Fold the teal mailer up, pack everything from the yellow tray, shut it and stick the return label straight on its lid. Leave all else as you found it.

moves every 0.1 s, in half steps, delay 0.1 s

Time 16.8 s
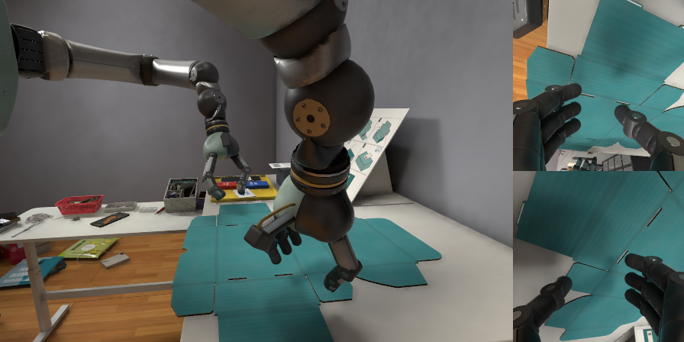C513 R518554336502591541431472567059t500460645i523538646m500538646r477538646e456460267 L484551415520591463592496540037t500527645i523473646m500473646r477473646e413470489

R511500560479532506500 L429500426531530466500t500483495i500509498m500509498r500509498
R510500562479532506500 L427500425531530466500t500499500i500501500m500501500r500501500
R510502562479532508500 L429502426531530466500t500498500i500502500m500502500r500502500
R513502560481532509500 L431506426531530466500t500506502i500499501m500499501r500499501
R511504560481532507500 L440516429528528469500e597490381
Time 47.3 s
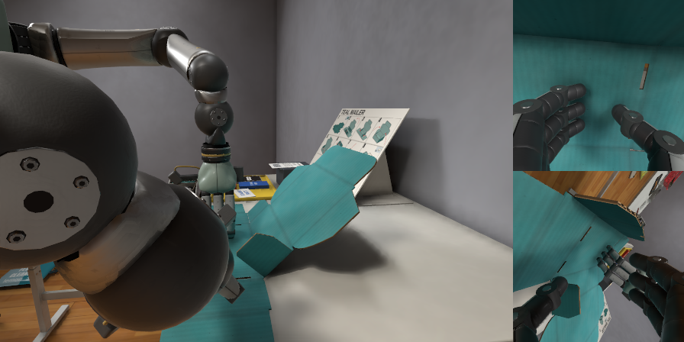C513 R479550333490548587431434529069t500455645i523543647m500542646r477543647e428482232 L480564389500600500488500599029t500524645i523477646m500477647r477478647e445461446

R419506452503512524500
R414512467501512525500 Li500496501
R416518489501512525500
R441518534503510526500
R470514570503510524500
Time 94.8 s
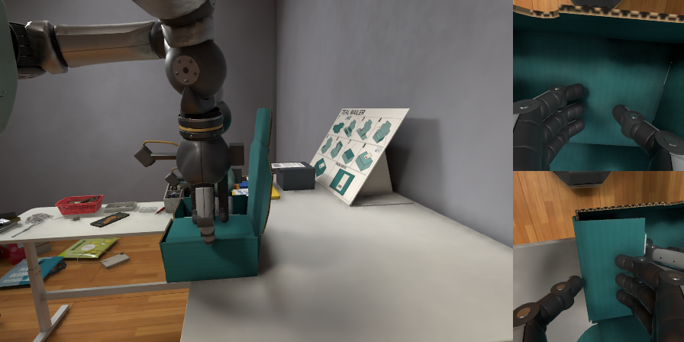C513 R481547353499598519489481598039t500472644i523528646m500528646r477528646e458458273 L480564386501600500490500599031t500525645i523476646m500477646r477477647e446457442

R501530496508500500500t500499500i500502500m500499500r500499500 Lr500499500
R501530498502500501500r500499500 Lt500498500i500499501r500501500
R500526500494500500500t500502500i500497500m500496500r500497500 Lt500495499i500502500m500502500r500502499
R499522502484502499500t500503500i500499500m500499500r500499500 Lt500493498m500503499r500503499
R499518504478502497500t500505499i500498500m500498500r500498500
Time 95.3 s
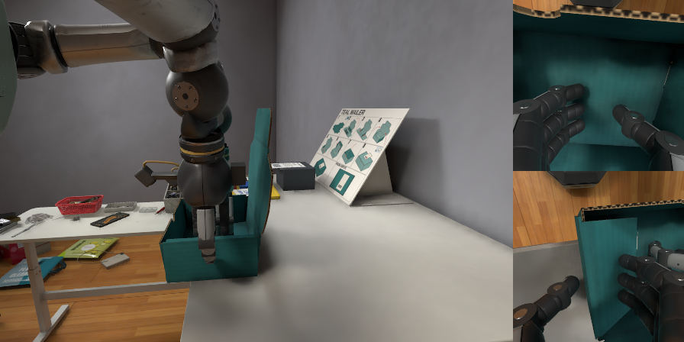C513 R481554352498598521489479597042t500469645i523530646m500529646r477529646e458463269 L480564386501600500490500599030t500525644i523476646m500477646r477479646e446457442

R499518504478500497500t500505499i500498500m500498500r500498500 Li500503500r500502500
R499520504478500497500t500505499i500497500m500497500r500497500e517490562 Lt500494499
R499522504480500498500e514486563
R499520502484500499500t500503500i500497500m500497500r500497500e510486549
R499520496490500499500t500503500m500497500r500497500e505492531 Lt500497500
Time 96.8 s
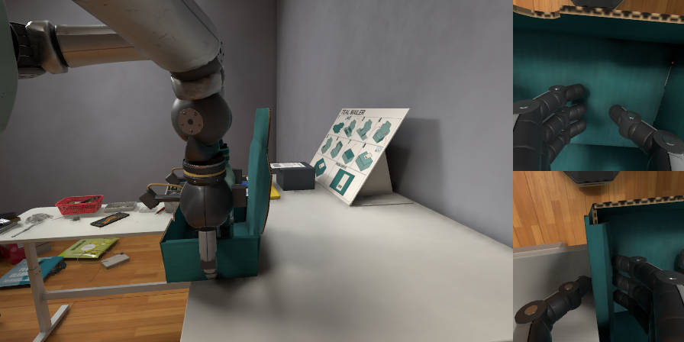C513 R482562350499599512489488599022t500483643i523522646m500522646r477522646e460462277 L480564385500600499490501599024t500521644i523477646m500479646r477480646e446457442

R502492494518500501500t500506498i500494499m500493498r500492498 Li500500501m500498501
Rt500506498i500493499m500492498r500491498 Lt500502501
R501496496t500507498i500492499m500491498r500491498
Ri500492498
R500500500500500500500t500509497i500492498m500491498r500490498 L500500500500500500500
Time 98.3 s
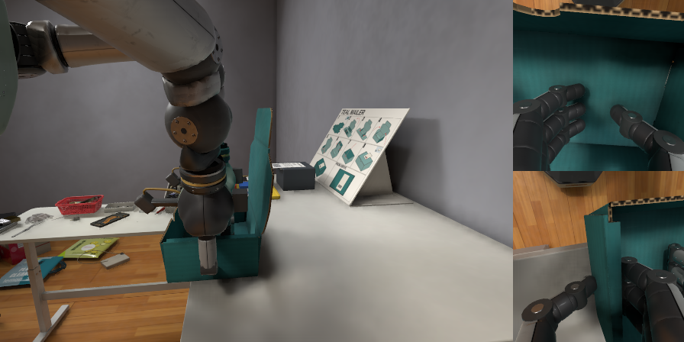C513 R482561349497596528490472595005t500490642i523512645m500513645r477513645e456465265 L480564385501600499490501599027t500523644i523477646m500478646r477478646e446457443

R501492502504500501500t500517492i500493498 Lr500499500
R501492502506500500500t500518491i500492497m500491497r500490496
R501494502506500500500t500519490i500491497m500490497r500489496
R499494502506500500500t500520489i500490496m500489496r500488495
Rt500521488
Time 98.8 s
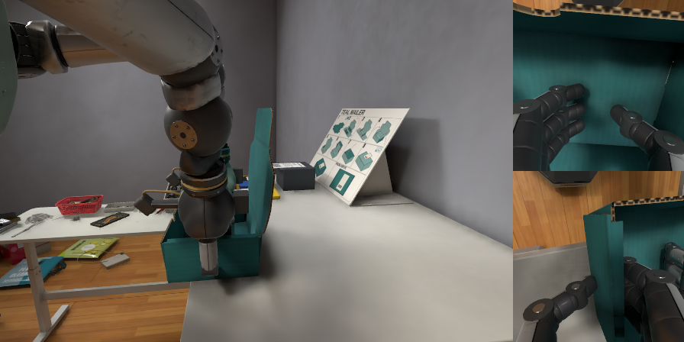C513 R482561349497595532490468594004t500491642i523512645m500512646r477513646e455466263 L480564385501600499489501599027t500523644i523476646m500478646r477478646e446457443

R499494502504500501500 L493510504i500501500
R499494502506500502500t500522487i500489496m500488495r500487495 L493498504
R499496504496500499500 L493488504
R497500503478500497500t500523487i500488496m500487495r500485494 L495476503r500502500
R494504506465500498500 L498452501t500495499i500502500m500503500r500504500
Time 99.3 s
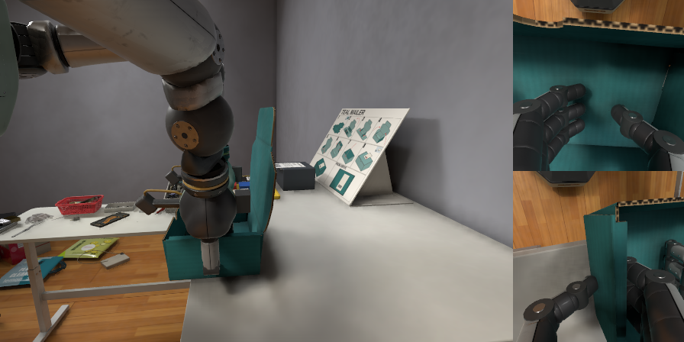C513 R483561350497595531490469594003t500491642i523512646m500512646r477513646e454467262 L479562386500600499489501599028t500524645i523477646m500478647r477478646e445457443

R494506506461502496500 L497426503t500489496i500505499m500506498r500507498
R494508505461502496500 L494416513t500499500i500502501m500502500r500501500e486450510
R495510503461500496500e524474606 L492420527t500498500i500501500m500502500r500501500e480450523
R496510501471500498500e516478584 L489444551t500504502i500500501m500499501r500497501e475466540
L485472575e470482558
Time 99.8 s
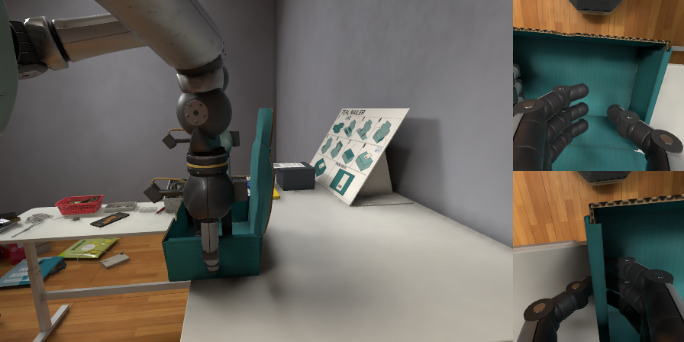C513 R482561350501600499489501599003t500490643i523511645m500511646r477511646e462460285 L479543390501600499490501599020t500519644i523480646m500481646r477482646e442446448

Rt500524485m500489496r500488496 L484494587502500501500m500499500
L484500585
L487502563
L493502529
R497510497498500501500
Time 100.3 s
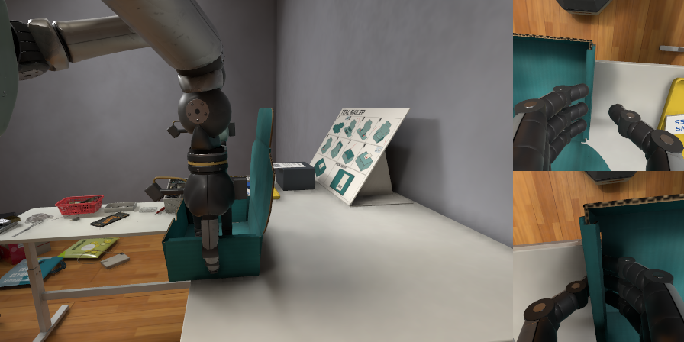C513 R483561350501600496490504599003t500490643i523511645m500511645r477511646e463458289 L475542410501600500490500599023t500521645i523480647m500480646r477480646e433443464

hold
hold
R497510497498500499500 L498498499
hold
R497506497502500501500
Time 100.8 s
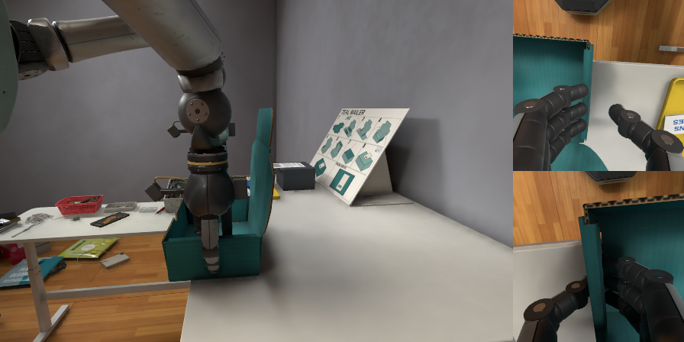C513 R483561350501600496490504599003t500490643i523511645m500511645r477511646e463458290 L475542410501600500490500599023t500521645i523480647m500480646r477480646e433443464

R502502501506500502500 L502500499
R512502502t500525484i500490496m500490496 L516500501
R525502501 L528500504500498500500
R529502502 L534502506
R531502501500498500500 L536502505
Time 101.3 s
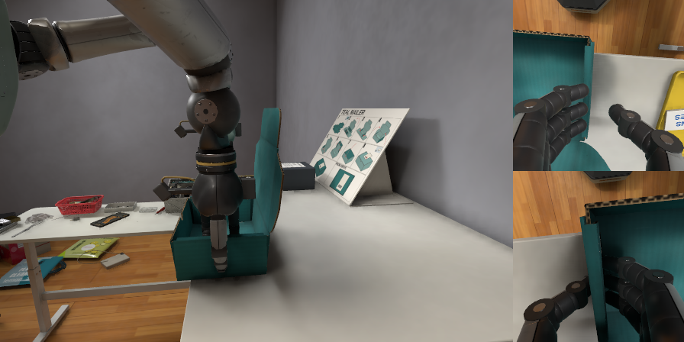C513 R486561351500600498489502599003t500490643i523511645m500511646r477512646e463458289 L480542410500600500489500599023t500521645i523480647m500480646r477480646e433444463

R531500501 L536500505
R527500500t500518490i500493498m500493498r500491497 L532500504
R515500500t500506497i500498499m500498499r500497499 L516500501500498500500
Rt500499500i500501500m500501500r500501500
L498498499
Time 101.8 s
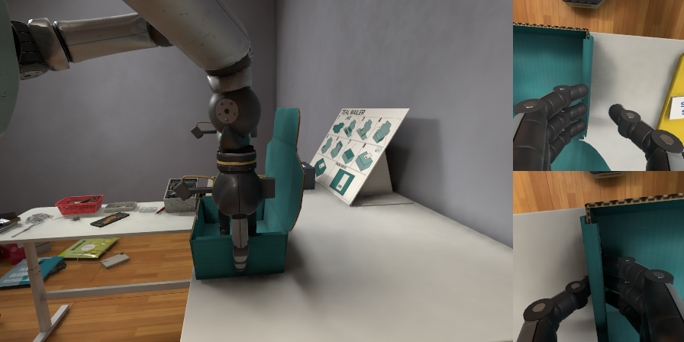C513 R493561352500600499488501599004t500490643i523511646m500512646r477512646e463459292 L487543411500600500488500599023t500521645i523480647m500480646r477480646e436445459

Ri500501500m500501500r500501500
Rt500500499i500501500m500501500r500501500
Rt500497500i500503500m500503500r500503500
R498500499t500492500i500507500m500507500r500506500
Rt500490501i500507500m500507500r500506500
Rt500493501i500504501m500504501
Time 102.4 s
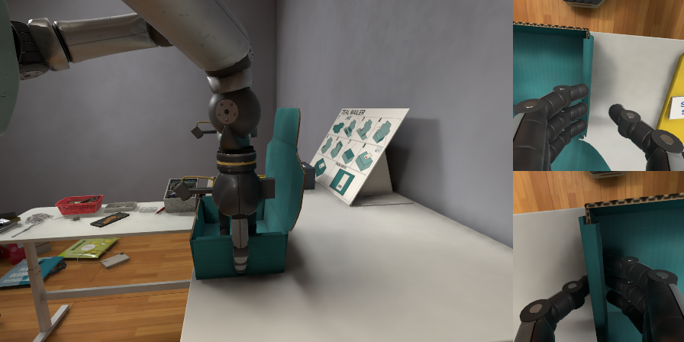C513 R493561352500600498489502599013t500485643i523515646m500516646r477516646e463459292 L487543411500600500488500599023t500521645i523480647m500480646r477480646e436445459

R498490499r500502500
R498462499502500501500
R496432499504500501500t500499501e493462488
R496420499e490444493
R499426496e487438500
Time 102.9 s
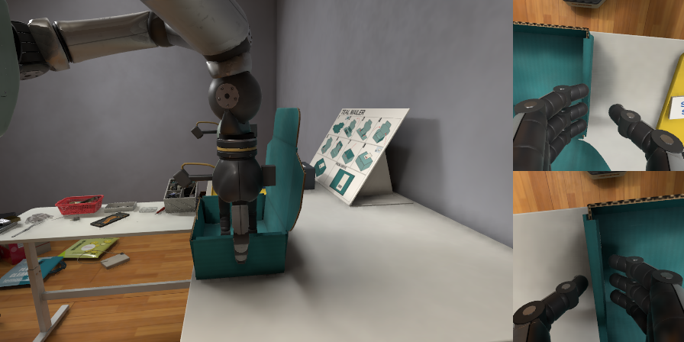C513 R493554352500600500489500599023t500479644i523520647m500520647r477520646e462455290 L487543411500600500488500599023t500521645i523480647m500480646r477480646e436445459

R510452482e490460497
R517476472500500500500e495484490
R513492479
R505498491
hold
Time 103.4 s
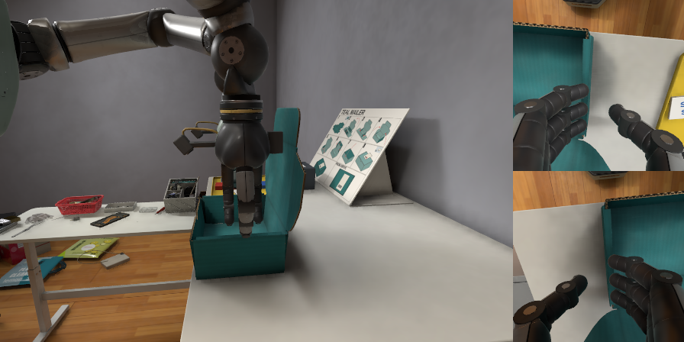C513 R496543348500600500489500599024t500478645i523520647m500520647r477520646e460445287 L487543411500600500488500599023t500521645i523480647m500480646r477480646e436445459

hold
R496512499 L498512501
R499526498 L499528502e506510494
R499528498 L500530500e509514490
R498522499 L501520498
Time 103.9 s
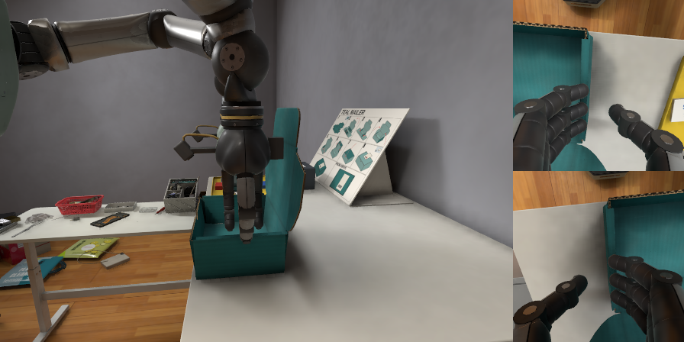C513 R496546347500600500489500599024t500478645i523520647m500520647r477520646e460447287 L487546412500600500488500599023t500521645i523480647m500480646r477480646e437446459

R499518498i500501500 L498522499i500498501
R499522498 L498526501
R499524496m500502501r500501501 L499526504i500496502m500497502
Ri500503502 Li500495502m500496502r500497502
Ri500504503m500504502r500502502 Li500494503m500495503r500496503
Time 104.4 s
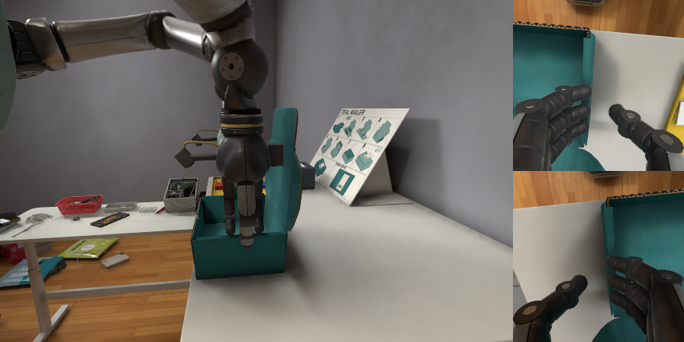C513 R496548348501600501489499599022t500478645i523517645m500518645r477519645e461448288 L488547411501600499488501599020t500521645i523484645m500483645r477483645e437447459

Ri500505503 Li500493503m500494503r500495503
Rm500505503r500503502 L499526504504500501500i500492504m500494504
Ri500506503r500503502 L499526504m500493504r500494503
R499520496m500505503 L499524504i500491504
R499510496m500506503e503496509 L499514504m500493504r500494503e506498494
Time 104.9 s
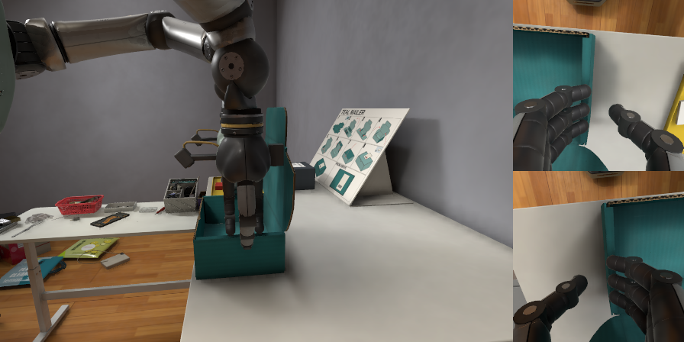C513 R496547348501600502489498599022t500478645i523518645m500518646r477519646e461449287 L488547411501600498488502599021t500521645i523483645m500482645r477482646e437447459

R499494496i500507504r500503503e503478509 L497498503i500491504m500493503r500494503e506480494
R499474498i500506503m500505502e502462507 L498478499m500493503e506464494
R496452501r500501500e500452506 L497456497e504454493
R492438500i500498499m500498499r500498499e499450504 L494440498i500501499m500502499r500502499e501450496
R492444498i500496498m500497498r500498498e501456504 L492444500i500505498m500505498r500504498e501456496
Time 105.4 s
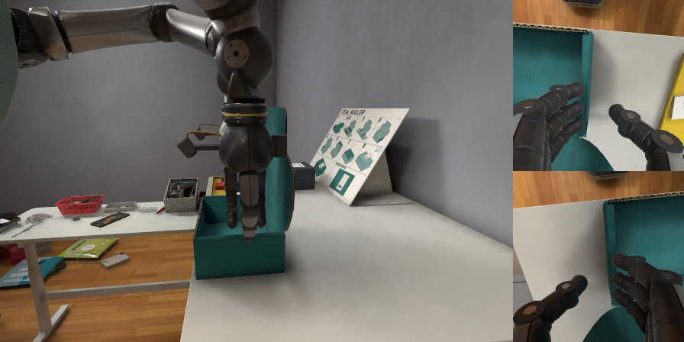C513 R497544347500600500489500599027t500478645i523524649m500523648r477522649e461441288 L488544412500600499488501599028t500521645i523475649m500475649r477476649e437440459

R496454499i500496498e502460507 L494454498e504460495
R500466500m500498499e504464507 L500464500i500504498m500503498e506464494
R500478500i500499499e504472507 L502478501e506472494
hold
L496498499
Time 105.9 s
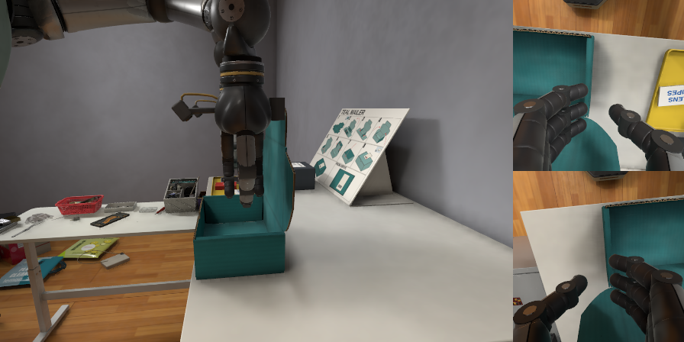C513 R496531347500600500488500599024t500478645i523520647m500520647r477520647e461430288 L488531412500600500488500599023t500521645i523480647m500480646r477480647e437429458

hold
hold
hold
R499494475502488492500t500497500i500503500m500503500r500503500 L479502535t500503500i500497500m500497500r500498499
R503490451507474483500 L460506569t500507500i500494500m500493500r500494499
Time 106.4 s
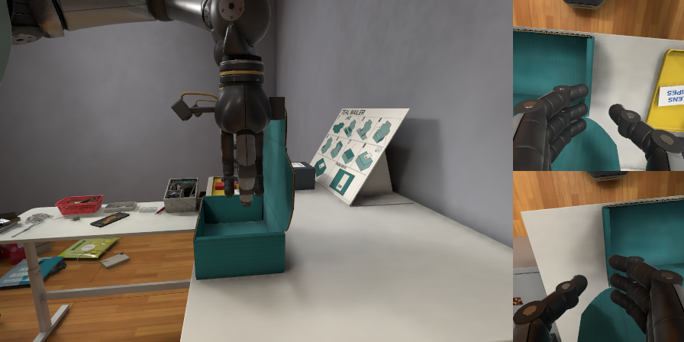C513 R496531347500600500489500599024t500478645i523520647m500520647r477520647e461430288 L488531412500600500488500599023t500521645i523480646m500480646r477480647e437429459

R501488448511464478500 L453506580t500510500i500490500m500490500r500491500
R499490456512456474500 L457504571t500512500i500489500m500489500r500489500
R502492461513454472500 L467502555t500512500i500488500m500489500r500488500
R505492462513454472500 L478502539t500510500i500491500m500491500r500490500
R511490464513454472500e458508420 L489502522i500494500
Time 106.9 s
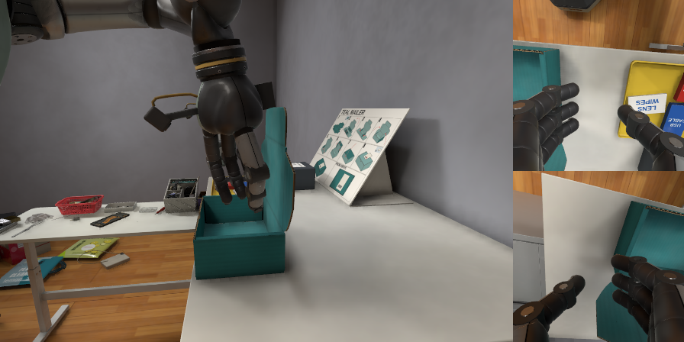C513 R497529337516598511460497591030t500475645i523523647m500523647r477523647e454428266 L478532428501600500488500599044t500531645i523470646m500470646r477470646e427430475

R516484469513456472500e457506430 L496500505
R522480482513454472500 Le504494493
R526478491513454472500
R525478499513454472500
R526480504513454471500
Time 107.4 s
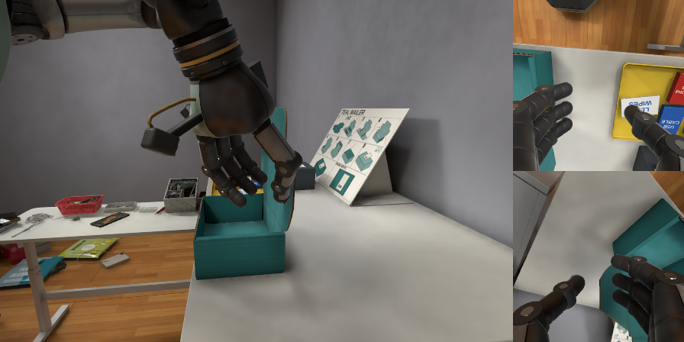C513 R503525330531588535422503563030t500475645i523523647m500523647r477523647e442431247 L476533432500600500488500599059t500539645i523463646m500463646r477462646e425429476

R527480506513454471500
R529482507513454472500
R528486511513454472500
R527492515512458474500
R521506519510470482500
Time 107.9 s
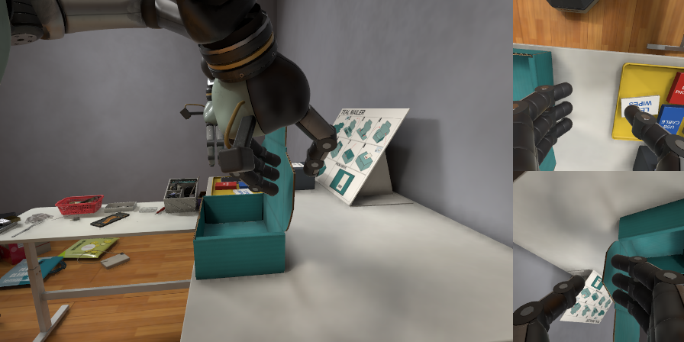C513 R511520333532574559406520526030t500475645i523523647m500523647r477523647e437436240 L476533432500600500488500599059t500539645i523463646m500463646r477462646e425429476

R514516523505486491500e523508522
R505512518
R500502508
hold
hold
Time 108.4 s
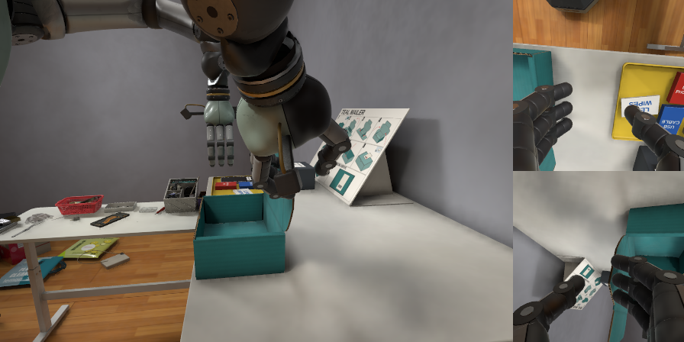C513 R515522337529569566405527514030t500475645i523523647m500523647r477523647e440439243 L477533432500600500488500599059t500539645i523463646m500463646r477462646e425429476

hold
hold
L505506516500520500500t500496500i500503500m500503500r500503500
L511512531500542500500t500493500i500507500m500507500r500507500
L514514538500548500500t500490500i500510500m500510500r500510500
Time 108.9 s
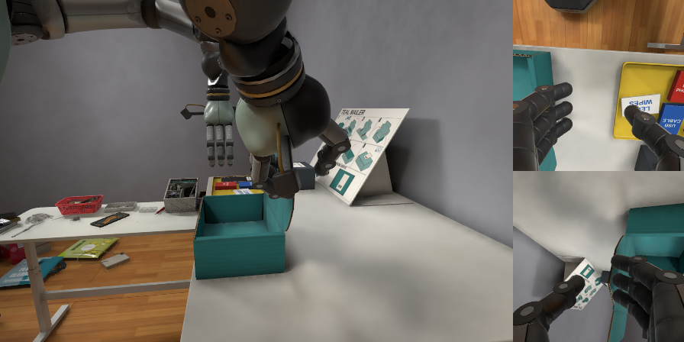C513 R515522337529569566405527514030t500475645i523523647m500523647r477523647e440439243 L477533433500600500494500600058t500539645i523463646m500463646r477463646e425429476

L514514538500548500500t500497500i500501500m500501500r500501500
L512514537500550500500t500487497i500506499m500506499r500506499e501514504
L512514535501550498500t500498500i500502500m500502500r500502500e501518504
L512516535501548498500t500496500i500505500m500504500r500505500
L514514536501548498500t500499500i500501500m500501500r500501500e504514499
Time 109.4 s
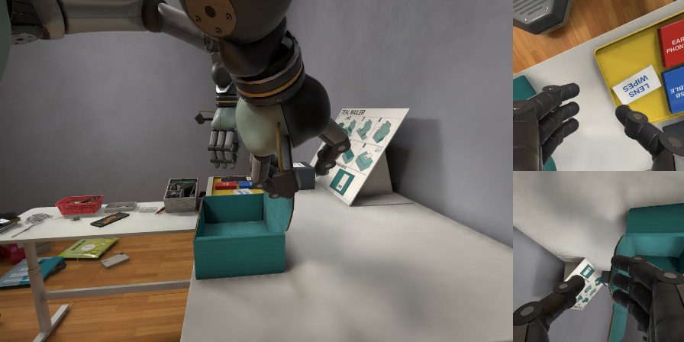C513 R515522337529569566405527514030t500475645i523523647m500523647r477523647e440438243 L481538443500600500539500592038t500527644i523471646m500471646r477471646e424431478

L514514536502550501500t500487497i500506499m500506499r500506499e504518501
L512516535502550501500t500500501i500501500m500501500r500501500e507520498
R498500499 L512516535500550500500t500499500i500501500r500501500e504524501
L514514536501548498500t500505502m500500501r500500501e504518499
L514518536501548498500e508514494
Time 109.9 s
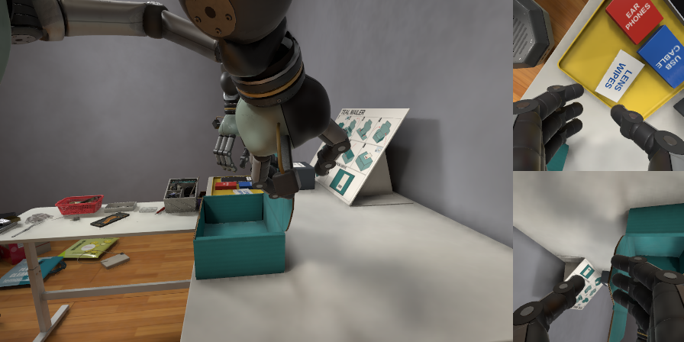C513 R515522337529569566405527514030t500475645i523523647m500523647r477523647e440438243 L485542452500600500573500568031t500523644i523475646m500475646r477475646e424436479

L511520531501548498500e507524496
L507524525502540501500e511524493
L504526516502528501500t500501500e511518491
L502516507500514500500
hold
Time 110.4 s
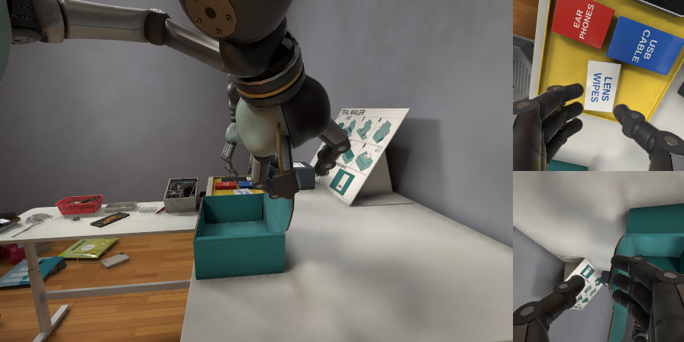C513 R515522337529569566405527514030t500475645i523523647m500523647r477523647e440439243 L489548460499600500594501534034t500527645i523475646m500475647r477475647e425440478

L498498499501500498500
L496498499
hold
L498502499t500498500i500501501m500502500r500502500
L504522501t500494500i500504501m500505500r500505500
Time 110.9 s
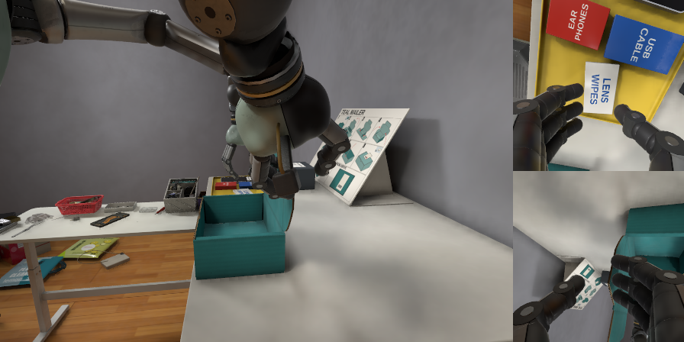C513 R515522337529569566405527514030t500475645i523523647m500523647r477523647e440439243 L489549460500600500595500530035t500527645i523475646m500475647r477475647e425441478

L508540500i500508500m500505500r500505500
L506544502t500494500i500505500m500505500r500505500
L504536501t500494500i500506500m500505500r500505500
L500528500t500495500i500505500m500505500r500505500
L498522499t500496499i500502500m500502500r500502500
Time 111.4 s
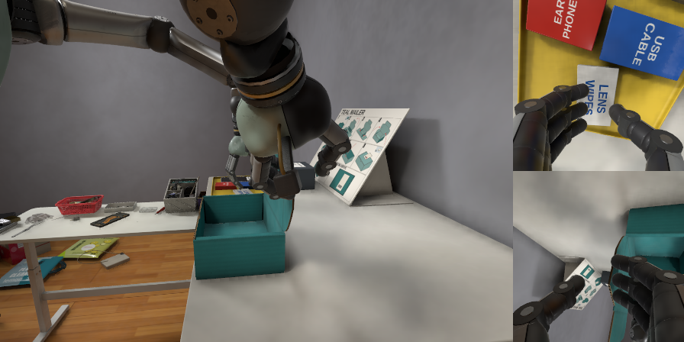C513 R515522337529569566405527514030t500475645i523523647m500523647r477523647e440439243 L491558461500600500595500530022t500520645i523481647m500481647r477481647e428446476

L498518499t500490496i500505498m500505498r500505498
L498516501t500499500i500501500m500501500r500501500
L498510499t500495498i500503499m500503499r500503499
Lt500493497i500504499m500504499r500504499
Lt500494498m500503500
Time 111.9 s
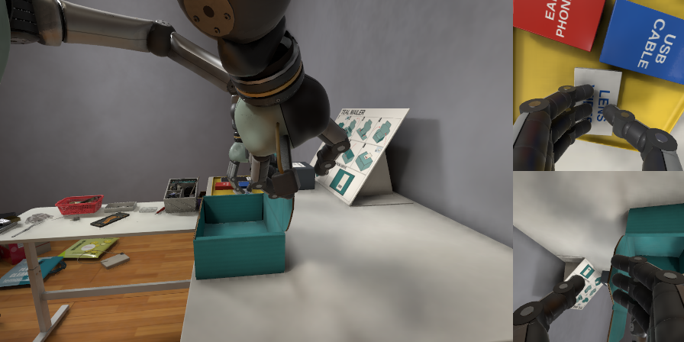C513 R515522337529569566405527514030t500475645i523523647m500523647r477523647e440439243 L491562461500600500595500530011t500514644i523486646m500486646r477486646e429449475

Lt500505502i500498501m500498501r500498501
Lt500507503i500496502m500496502r500496502
L499504502i500495503m500495503r500495503
L501504502t500506503i500495503m500495503r500495503
L510504503i500495503e510516488
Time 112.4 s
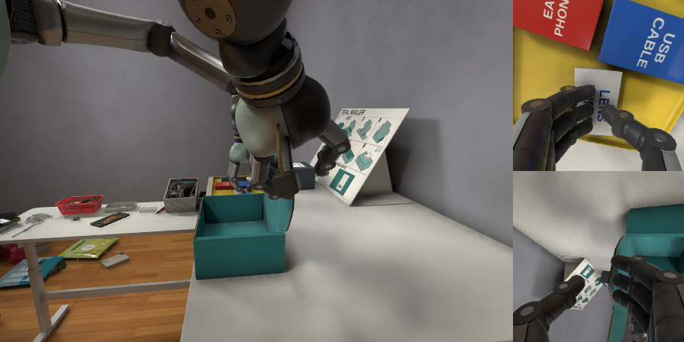C513 R515522337529569566405527514030t500475645i523523647m500523647r477523647e441439243 L491562461500600500595500530008t500513643i523487645m500487645r477487645e429449475

L522506505t500504502m500496502r500496502e515524479
L524502505t500502500i500497501
L514492502t500500499
L503476503t500499499i500500499m500501500r500501500
L498452501i500502499m500502499r500502499
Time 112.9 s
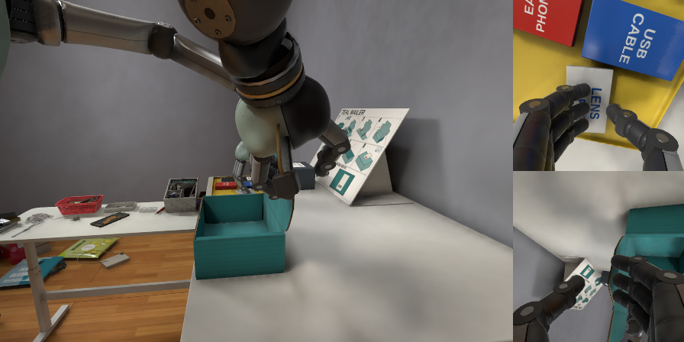C513 R515522337529569566405527514030t500475645i523523647m500523647r477523647e441439243 L495562461500600500595500530018t500518646i523482648m500482648r477482648e432451472

L496442501i500503499r500503499
L494452498m500502499r500502499
L497470497
L500486500
hold
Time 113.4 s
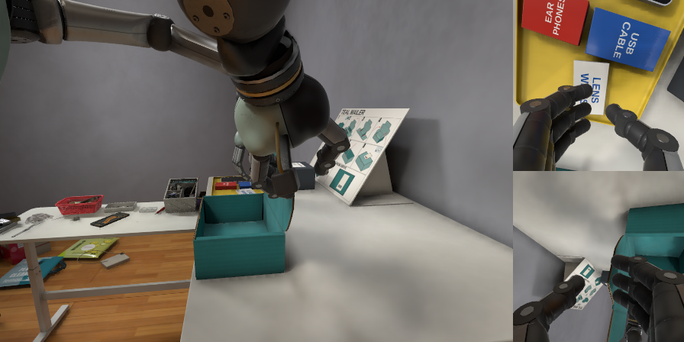C513 R515522337530569566405527514030t500475645i523523647m500523647r477523647e440438243 L495551461500600500595500530015t500517645i523484647m500484647r477484647e429445474

hold
hold
Lt500502501i500497501m500498500r500497501
Lt500515505i500480504m500485504r500480504
Lt500536506i500451502m500464505r500451502
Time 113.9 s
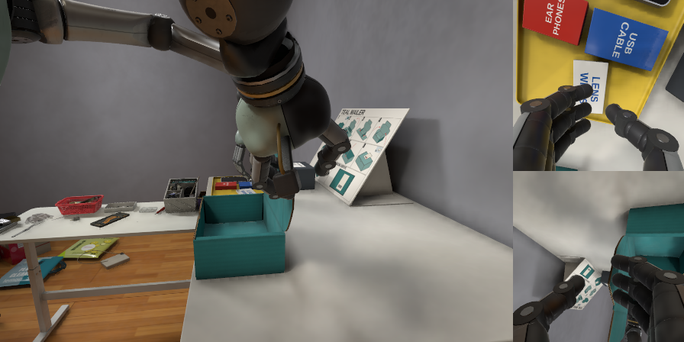C513 R515522337529569566405527514030t500475645i523523647m500523647r477523647e440438243 L496550461500600500595500530015t500517645i523484647m500484647r477484647e429445474

Lt500547502i500429489m500451501r500429489
Lt500544497i500438483m500456496r500438483
Li500458481r500458481
Lt500518495
Li500491492r500490492
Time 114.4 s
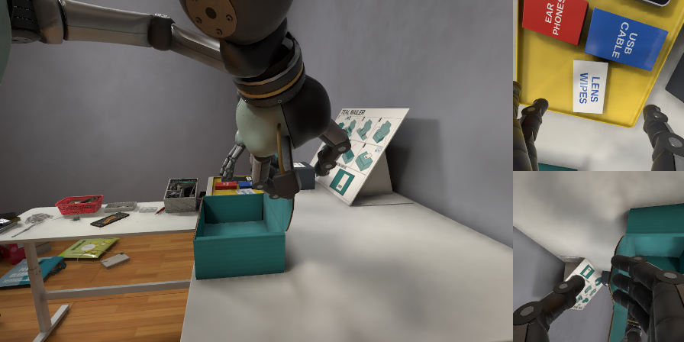C513 R515522337529569566405527514030t500475645i523523647m500523647r477523647e441438243 L496550461500600500595500530118t500567649i523407637m500430649r477407637e429445474

Lm500498499r500496496
L496496501t500499498m500502499
L496494501t500495499i500496496m500506500
L494492498t500491499m500509500
L494492498t500490499m500510499
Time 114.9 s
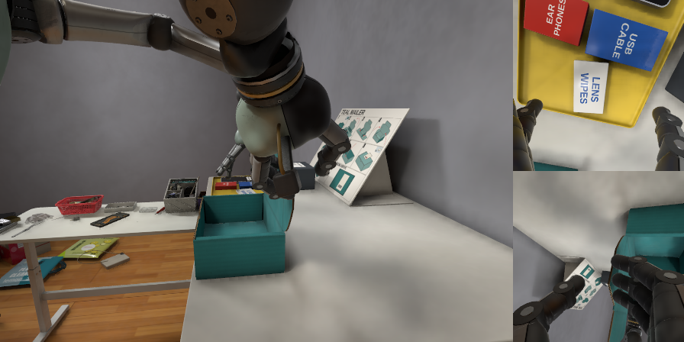C513 R515522337529569566405527514030t500475645i523523647m500523647r477523647e441438243 L496550462500600500595500530124t500572646i523402633m500430647r477398629e429444475

L494490500t500491499m500510499
L494492500t500492500m500510500
L494492498t500493500m500510500
L494492498t500494500m500511500
L494492500500502500500t500493500m500512499
